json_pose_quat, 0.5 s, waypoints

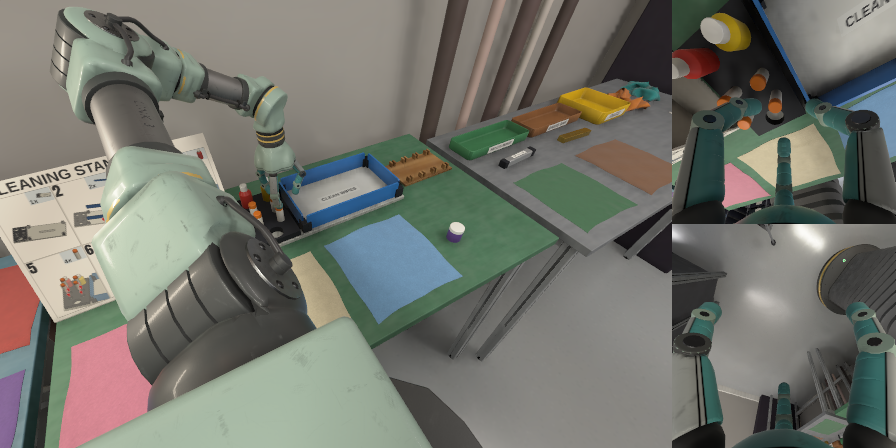R 264 -536 341, 0 0 -100, 0 100 0, 142, tips 0 -82 147, 71 41 147, -71 41 147. L 224 675 118, 1 -1 -100, 100 0 1, 58, tips 0 37 147, 32 -19 147, -32 -18 147. Base. Head 62 45. Camera 62 73 618, 33 62 -71, 88 -47 0
{"right": {"position": [0.264, -0.536, 0.341], "rotation": [0.001, 0.000, -1.000, 0.000], "gripper": 0.142, "thumb": [0.000, -0.082, 0.147], "index": [0.071, 0.041, 0.147], "middle": [-0.071, 0.041, 0.147]}, "left": {"position": [0.224, 0.675, 0.118], "rotation": [0.008, 0.706, 0.708, -0.001], "gripper": 0.058, "thumb": [0.000, 0.037, 0.147], "index": [0.032, -0.019, 0.147], "middle": [-0.032, -0.018, 0.147]}, "base": [0.000, 0.000, 0.000], "head": [1.081, 0.784]}

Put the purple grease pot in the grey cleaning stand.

{"left": {"position": [0.392, 0.563, 0.127], "rotation": [0.000, 0.784, 0.621, -0.002]}}
